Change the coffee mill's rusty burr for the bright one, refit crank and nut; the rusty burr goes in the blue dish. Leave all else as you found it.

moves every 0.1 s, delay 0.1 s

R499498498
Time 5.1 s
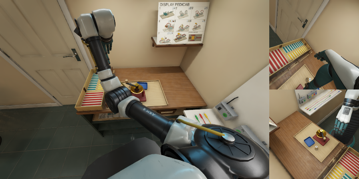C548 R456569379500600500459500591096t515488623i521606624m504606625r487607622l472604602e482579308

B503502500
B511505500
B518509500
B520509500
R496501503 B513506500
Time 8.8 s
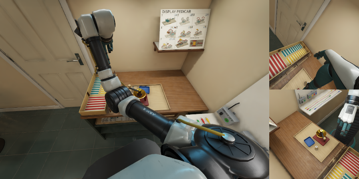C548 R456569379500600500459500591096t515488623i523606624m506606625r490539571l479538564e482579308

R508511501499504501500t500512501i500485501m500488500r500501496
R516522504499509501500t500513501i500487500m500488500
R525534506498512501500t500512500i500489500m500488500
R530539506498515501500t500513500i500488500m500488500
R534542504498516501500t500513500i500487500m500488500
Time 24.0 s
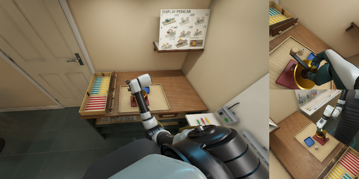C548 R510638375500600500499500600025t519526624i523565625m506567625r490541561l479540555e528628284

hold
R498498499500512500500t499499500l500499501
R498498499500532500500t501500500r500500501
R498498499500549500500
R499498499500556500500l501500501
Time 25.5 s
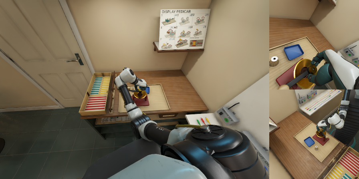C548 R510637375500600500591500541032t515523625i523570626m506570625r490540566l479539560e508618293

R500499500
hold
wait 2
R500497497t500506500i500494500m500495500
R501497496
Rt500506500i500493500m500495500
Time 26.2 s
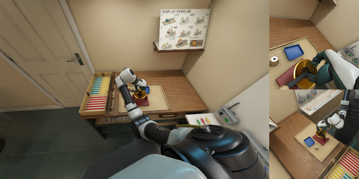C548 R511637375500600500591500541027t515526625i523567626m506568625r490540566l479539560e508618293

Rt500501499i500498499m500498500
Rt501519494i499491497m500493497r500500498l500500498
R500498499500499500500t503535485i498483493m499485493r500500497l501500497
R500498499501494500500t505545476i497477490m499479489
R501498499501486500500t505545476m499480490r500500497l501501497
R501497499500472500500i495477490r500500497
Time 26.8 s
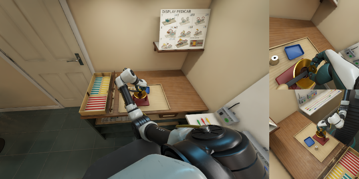C548 R511637375500600500589500545019t517529624i525563625m507564624r490540563l479539557e509618292

R500497500500458500500t503543477i494478491m498481491r500500497l500500498
R500498500501450500500t500540481i496479492m499484493r500500497l500500498
R500498499501448500500t497529489i500484495m500490496
R500498498501449499500t496509498i501495499m501497499r500500501l500501500
R500497498500452500500t495498500i499500500m501501500l500500501
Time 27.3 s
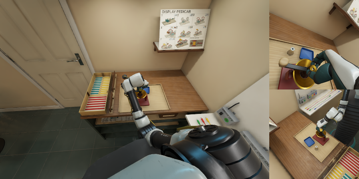C548 R511637375500600500537500593015t527532623i523564625m504561624r490540559l479540554e517626284

R499497498500467500500
R500498498500485500500
Rt490502500i501498500m501502501r500501505l500499505
Rt493514497i501493498m501497499r500501503l500500503
Rt497528491i500487496m501490496r499501500l500501500
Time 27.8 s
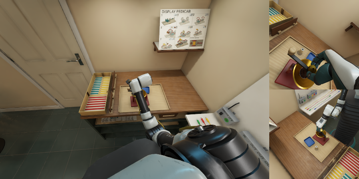C548 R511637375500600500499500600023t520527624i523566626m505565625r491540564l479539557e527628284

Rt501514496i499494498m500494498r500500498l500500498
Rt503498500i499501500m499500500
Rt503496500i499503500m499502500
Rt502495500i499504500m499503500
Rm500503500
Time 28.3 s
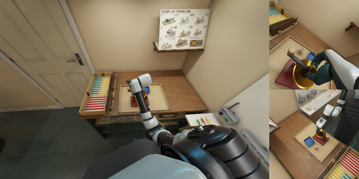C548 R511637375500600500499500600025t522526624i523567626m505566625r491540562l478539556e528628284

Rt499498500i500503500r500500501l500500501
Rt496499500m501502500r500500502l500500502
Rt495500500i501500500
R499498499t494505500i501494500m501496501r499500503l501500502
Rm501496501
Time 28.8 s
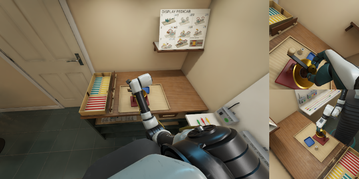C548 R511637375500600500500500600031t518524624i523570626m506569625r491540564l478539558e528628284

R498498499i500494500m500496500
Rt500507499i500496499m500496499
Rt502525492i498488496m499488495r500500498l500500498
Rt505540481i497480492m499480490r500500497
R499498499500496500500t505541479i497480492m499480490l501500497
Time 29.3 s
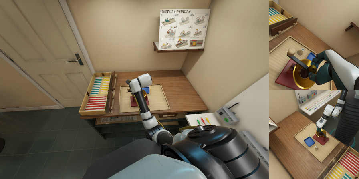C548 R510637375500600500500500600021t516529624i524564625m506564625r490540565l479539558e527628284

R499498500500489500500t505540481i497479492r500500497
R500498500500476500500t504537482i497480492m500481491r500500497l501501497
R500498500500461500500t503534485i498481494m501483493
R499498499500449500500t499520493i499489497m501491496r500500499l500500499
R498498499500445501500t495502500i500498500m500501500r500500502l500499501
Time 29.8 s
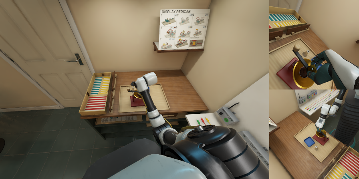C548 R511637375501600500462500593018t523530624i524565626m505562625r490540561l479540554e537628286

R499498498500452501500t493500500i499500500m499502500r500500502
R499498498500472501500m500501500l500500501
R499498498
R499498499500498500500
Rt496502499i500498499m502500500r500500504l500500504
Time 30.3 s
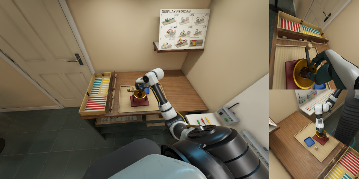C548 R510637375500600500420500560023t519527625i523566626m504565625r490540563l478539556e554622294

Rt497509498i500494498m502497499r500500502l501500503
Rt499516496i499491498m501494498r500501499l501501500
R499499499500495500500t502524492i498488496m500489495r500500497
R499498499500489500500t503528490i498486496m499487495r500500497l501500497
R499498499500474500500t503525491i498487496m499489495r500500497l500500498
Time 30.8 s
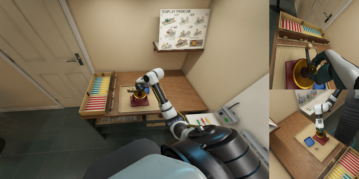C548 R510637375500600500418500557020t517529624i524564625m506564625r490540563l479540557e554621295

R499498499500459500500t502521494i499489497m500491497
R499498499500449500500t499508498i499495499m501497499r500501500
R499498498500447500500t496498500i500500499m501502500r500500502l500500501
Rt493496500i500501499m501505500
R499497498500496500500t493494500i500504500m500505500
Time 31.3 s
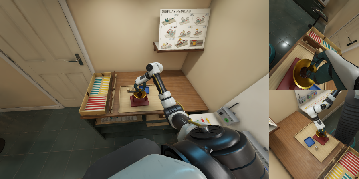C548 R510637375500600500401500489022t523528624i524566625m506565625r490540562l478540556e553614306

R500498498500527500500
R500498498500546500500
R500499498500556500500t499500500i500502500r500500501l501500501
R499498499500558501500t498500500m501501500r500500502l500500502
R498499499501557500500
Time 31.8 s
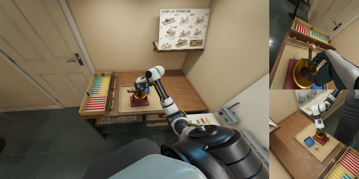C548 R510637375500600500411500546030t517524624i524570626m506569625r490540563l479540557e556618299

R498499499501556500500r500500502l500500502
R498499499500556500500
R499499499500556499500
R499499499500557499500r500500501l500499501
R499499499500557499500
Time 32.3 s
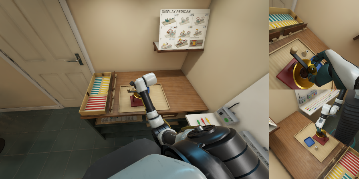C548 R510637375499600500486500599031t516524624i524570626m507570625r490540566l479540559e536628285

R499499499499558499500
R499498499499559499500i500498500
R498498499499558499500t499504501i500494500m500496501
R498499499499557499500
R499498499500539498500t499505500i500496500m500495500
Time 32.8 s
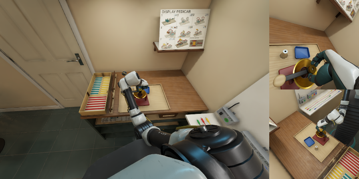C548 R511637375499600500575501566027t515525625i524567626m507568625r490540566l478539560e513623287

R499498499500510499500t501506498i499497499m500498499l501500499
R499498498500480500500t502517495i499493498m499494497r500500497l501501498
R500498498500458500500t503524491i498489496m499490495l501500497
R500497499500446500500t502525491i499488496m499489495r500500497l501500497
R500497499500442500500t499525491i498486496m500490496r500500497l501500497
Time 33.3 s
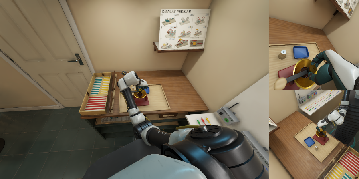C548 R511637375500600500565500576020t519529624i523565625m506564624r490540564l479539557e511622287

R500497499501441500500t496524491i498487495r500500497
R500497499501441500500t493524491r500500497l500500498
R499497500501442500500t491523491i499486495m501493497r500500497l500500498
R498497500500443500500
R499497499500444500500i498487496r500501497l500501498
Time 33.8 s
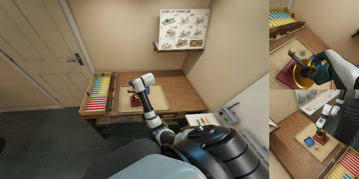C548 R510637375500600500473500596020t518529624i524564625m506564624r491540559l479539554e533628285

R500497500500444500500t497523492i498489497
R500497500500444501500t499522493i498490497
R500497500499443501500t500521493r499501499l500501499
R500497501499443501500t500512496i499495498m500495498r500501500
R500497501500442500500t500501500i500499500m500499500r500500501l500500501
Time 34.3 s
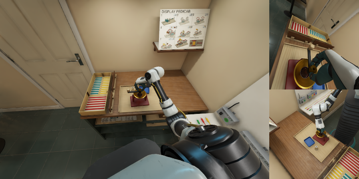C548 R510637375501600500406501533020t514529624i524563625m506566624r490541557l479541552e555619298

R499497500500456501500t500498500i500502500m500502500r500499501l500499501
R499497500500483501500t499496500i500504500m500504500r500499500
R499498499499514500500m500504500
R500498498499539499500m500501500
R500499497500553500500
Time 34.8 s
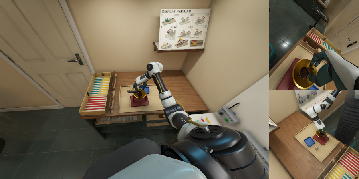C548 R510637375500600500400500501029t514525624i525568625m506570625r491540558l478540553e553613306

R500499498501558500500t500499500i499501500r500500502l501500502
R499499499501557500500t501499500i499501500m500501500r500500504l501498503
R498498500500557500500i499501500r500499504l500499505
R498499500500556500500m500501501r499501504
R498499499500556500500r499501503l500500503
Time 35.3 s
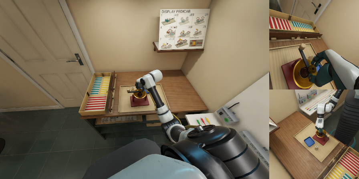C548 R510636375499600500444500583030t515524624i524569625m506570625r491540562l479539556e549625291

R499499499500556499500i500501500r500501503
R499499499499557499500r500500502l501500502
R499499499499557499500r500500502
R499499499499558499500
R499499499499559498500t500504501i500496501m500495500
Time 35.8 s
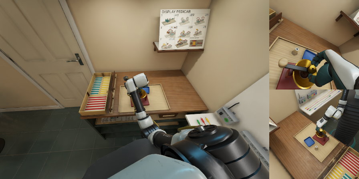C548 R511636375498600500536500593031t515524624i524570625m506570625r490540565l479539560e521627284

R498499499499558498500
R498498499500552499500i500495500m500495500
R499498498500532499500t501504499i500498499m500499499
R499498498t502513496i499495498m500495497r500500498l500500498
Rt503523492i499491497m500490496r500500497
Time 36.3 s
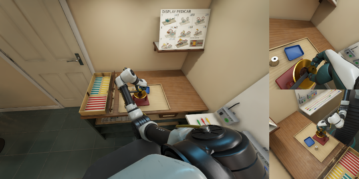C548 R511637375500600501591500541024t514526625i524565625m506565625r490541566l479539560e509618292

Rt503526490i498488496m500489495l501500497
Rt503527490i498486496m499487495r500500497
R500497499500494500500r500500497l501501497
R500497499500486500500t503526491
R500498499500471500500t503525491r500500497l500500498
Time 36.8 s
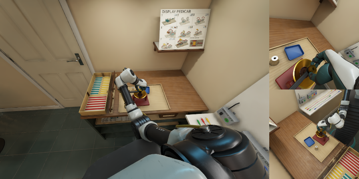C548 R511637375500600500589500545020t515529624i523564625m505564624r490541561l479539556e508618292

R500498499500455500500t502523492i499489496m500490496l500500498
R500498499500445500500t501521493i499490497m501492497r500501497l500500498
R500498499500442500500t500518494i499491497m501493497l500501498
R499498499500442500500t500517495i499492498m500493498r500501498l500501498
R499498499501442500500t499516495m500493498
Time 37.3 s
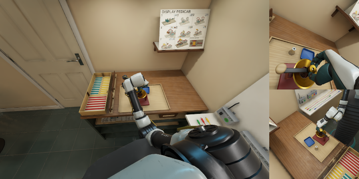C548 R511637375500600500529500596021t516528624i524564625m506564625r490541557l479540552e518626284

R499498499501442500500m500494498r499501499l500501499
R499498499500443500500t499515496i498493498
R499498499499444500500r500501499l500501499
R499498499499444500500r500501499
R499498498499445501500
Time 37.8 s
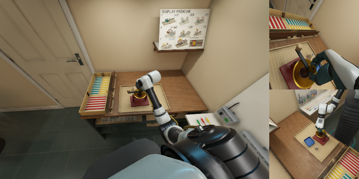C548 R510637375501600501437500578021t515528624i523564625m506564625r490542556l478542551e545626289

R499498498499444501500
R500498499499442501500t500508498i500496499m500497499
R500498499499442500500t501500500i501500500m500499500
R499497499500459500500t501498500i500502500m500502500
R499498498500486500500t500496500i499504500m500504500
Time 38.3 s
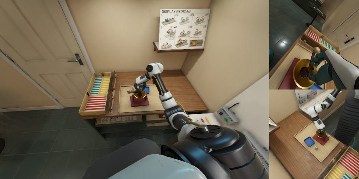C548 R510636375500600500400500494023t515527624i524565625m506565625r490543556l478542551e553614305

R500498498500518500500t500497500i499504500
R501498498500541500500m500503500
R500498498500554500500t500499500m500502500r500498502l500499502
R499499498500557500500r500499503l500499503
R498499499501557500500r500498507l501498506
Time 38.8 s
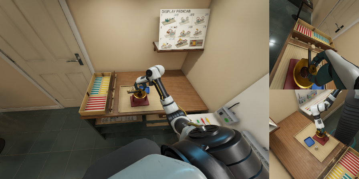C548 R510636375500600500408501540031t515523624i523569625m506569625r490542557l478541552e556617300

R498499499501557500500l501499504
R498498499501556500500
R499499499500556500500r500500502l500500502
R499499499500555499500r500500502
R499499499500557499500r500500502l500500502
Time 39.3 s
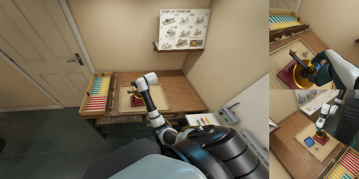C548 R510636375499600500481500598031t515523624i523569625m506570625r490540563l478540557e537628286

R499499499500557499500r500500502
R499499499499558499500r500500502l501500501
R499499499499558499500t500505500i500495500m500495500l501499501
R498498499499558498500
R498498499500547498500t500505500i500495500m500495500
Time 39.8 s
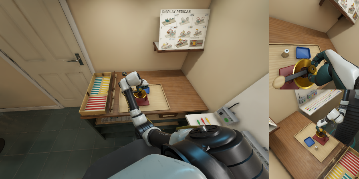C548 R511637375499600500571501570027t515525624i523567625m506567625r490540566l479539559e513624286

R499497499500519499500t500503499i500499499m500499499
R500498499500488500500t501513496i499494498m500495497r500500498l500501498
R500498498500462500500t503520494i499491497m499491496r500500497l501500497
R500498498500448500500t502519494i499492498m500492497l501500497
R500497498500443500500t501520493i499491497m500491497r500500497l501500497
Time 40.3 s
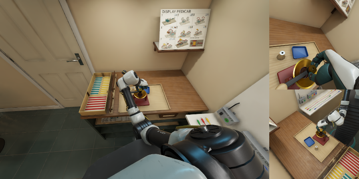C548 R511637375500600500562500579021t517529624i524565625m506564624r490540564l479539557e513624286

R500497499500442500500t500522492i498489496m500490496r500500497
R499497500501442500500t501524491i498487496m499489496r500500497l500500498
R499497500501442500500t500524491r500500497l500500498
R499497499501443500500l500500498
R499497499500444500500r500501497l500501498
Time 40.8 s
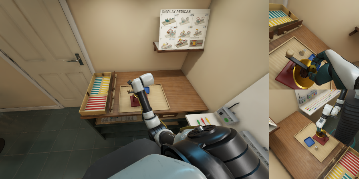C548 R511637375501600500479500598020t517529624i523565625m505564624r490540560l479539554e531628285

R499497499500444501500
R499497499499444501500
R499497499499442501500t500523492r499501499l500501499
R499497499499442500500t500516495i499492498m501493497r500501499
R499497499500442501500t500505499i500498499m500498499r501500500
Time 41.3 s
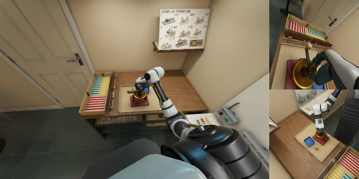C548 R510637375501600500408501539020t516529624i523565625m505564625r490541557l478541552e555620297

R499497499500447501500t500499500i500501500m500501500r500499501l500499501
R499497499500465501500t500497500i500504500m499503500
Rt500497500i500504500m500504500
Ri500503500m500503500
Ri499500500
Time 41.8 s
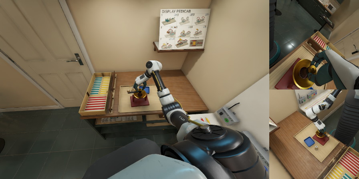C548 R510636375500600500402500480028t517525624i523569625m505568625r490540558l478540552e550611309

Ri500499500
Rt499499500r500500502l501500502
R499498499500502500500i501501500m501501500r500500504l501498503
R499499499500509500500t499499500r500499504l501499505
R500499498500519500500t499499500r500500502
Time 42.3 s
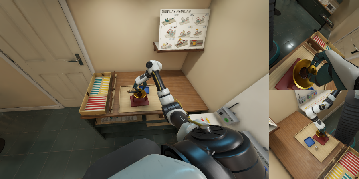C548 R510636375500600500401500484030t516524624i524569625m506569625r490540562l479539556e551612309

R500500498500536499500r500500502l500500503
R500499498500549500500r500500502
R499499498500556500500r500500502l500500502
R499498498501557500500r500500502
R498498499501557500500
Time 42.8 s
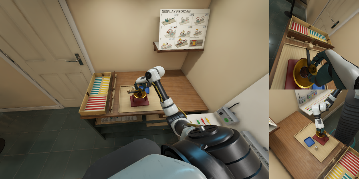C548 R510637375500600500414500551031t515524624i524570625m506570625r490540564l479539559e556619298

R498498499500556500500r500501501
R498499500500556500500
R498499499500556500500
R499499499500556499500
R499499498499558499500
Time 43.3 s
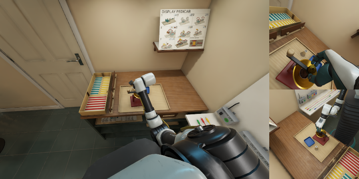C548 R511636375499600501491499600031t515524624i524570625m506570625r490540566l479539560e534628285

R499499499499559499500
R498499499499558499500t500504500i500497500m500496500
R498499499499557499500i500496500
R498499499499555499500t500504500
R499498499500531499500t500499500m500500501
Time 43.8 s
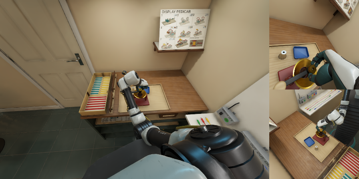C548 R511637375499600501578500562025t515526624i524567625m506566625r490540566l479539560e512622288

R499498499500501499500t501506499i499499500m500498500l500500499
R499499498499472500500t502517495i499494498m500493497r500500497l500500498
R500499498499453500500t503527491i498489497m500488495l501500497
R500498498500444500500r500500497
R500498499501442500500t501526491i499488496m500488495r500500497l501501497
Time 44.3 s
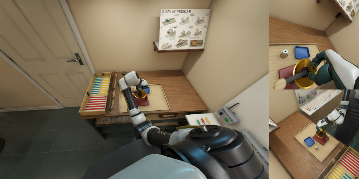C548 R511637375500600500561501580021t517529624i523565625m506565624r490540563l479539557e512623287

R500498500501441500500t500525491i499487496
R500498500500442500500m499488495r500500497l500500498
R499498500500442500500r500500497l500500498
R499498499500443500500
R499498499500443500500t499525491i498489497r500501497l500501498
